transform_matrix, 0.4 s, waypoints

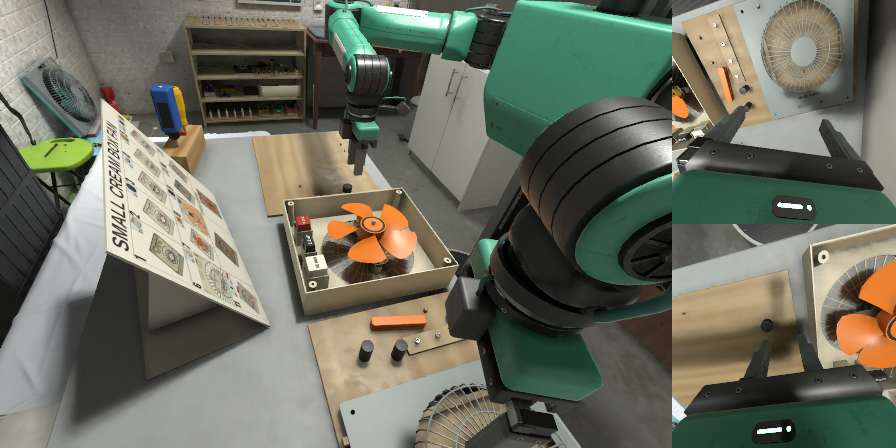R 506 -159 912, 0 0 -100, 21 98 0, 40. L 687 350 1017, 0 1 -100, 57 82 1, 110. Base. Camera 874 393 1302, -39 -64 -66, -89 45 8
right matrix: -0.978 0.209 0.001 0.506 0.209 0.978 0.003 -0.159 -0.001 0.003 -1.000 0.912; gripper: 0.040
left matrix: -0.822 0.570 -0.001 0.687 0.570 0.822 0.009 0.350 0.006 0.007 -1.000 1.017; gripper: 0.110
base: 0.000 0.000 0.000

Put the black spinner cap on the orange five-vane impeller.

right matrix: -0.977 0.211 -0.001 0.497 0.211 0.977 0.001 -0.194 0.001 0.000 -1.000 0.857
left matrix: -0.822 0.570 -0.002 0.687 0.570 0.822 0.011 0.350 0.008 0.008 -1.000 1.017
